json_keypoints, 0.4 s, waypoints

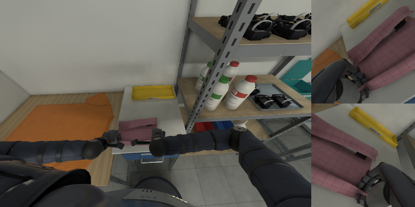R 367 74 15, -1 5 -100, 99 13 0, 11, tips 16 33 124, 21 60 125, 4 58 125, -13 58 122, -28 60 109. L 314 286 14, 1 -5 -100, -97 -23 1, 5, tips 16 -38 122, 21 -59 124, 4 -58 124, -12 -58 122, -27 -60 109. Base. Camera 126 16 633, 65 13 -75, 20 -98 0
{"right": {"points": [368.6, 67.9, 134.8, 352.0, 72.3, 15.0, 382.6, 76.3, 14.9], "thumb": [15.7, 33.1, 124.0], "index": [20.7, 59.6, 125.2], "middle": [3.9, 58.2, 124.6], "ring": [-12.9, 58.2, 121.9], "little": [-27.7, 60.0, 109.4]}, "left": {"points": [313.4, 291.8, 133.8, 301.8, 282.8, 14.0, 326.4, 288.6, 13.9], "thumb": [16.0, -38.4, 122.2], "index": [21.1, -59.3, 124.4], "middle": [4.2, -58.0, 123.7], "ring": [-12.5, -57.5, 122.0], "little": [-27.5, -59.7, 108.8]}, "base": [0.0, 0.0, 0.000]}

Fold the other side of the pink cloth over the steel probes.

{"right": {"points": [374.5, 68.4, 133.4, 361.9, 73.2, 13.6, 384.7, 76.2, 13.5], "thumb": [15.7, 37.9, 122.9], "index": [20.7, 55.3, 123.8], "middle": [3.9, 57.4, 124.3], "ring": [-12.8, 54.2, 121.7], "little": [-27.7, 56.1, 109.3]}, "left": {"points": [319.1, 293.4, 133.4, 309.9, 285.0, 13.6, 329.3, 289.6, 13.5], "thumb": [16.4, -42.0, 121.3], "index": [21.1, -56.4, 123.3], "middle": [4.2, -57.1, 124.5], "ring": [-12.5, -56.4, 122.0], "little": [-27.3, -57.3, 108.8]}}
